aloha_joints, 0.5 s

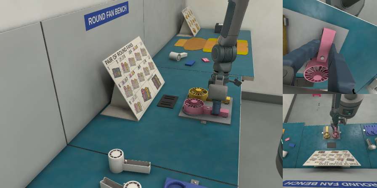R joints 24 48 123 27 15 -58, 420 -139 35, -2 13 -99, -13 98 13, 28. Torso joints 256. Base. Camera 260 798 594, 43 -77 -46, -88 -47 -3
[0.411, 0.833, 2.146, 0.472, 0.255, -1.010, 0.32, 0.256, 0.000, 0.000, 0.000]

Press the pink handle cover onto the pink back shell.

[0.414, 0.820, 2.149, 0.458, 0.272, -0.997, 0.48, 0.256, 0.000, 0.000, 0.000]
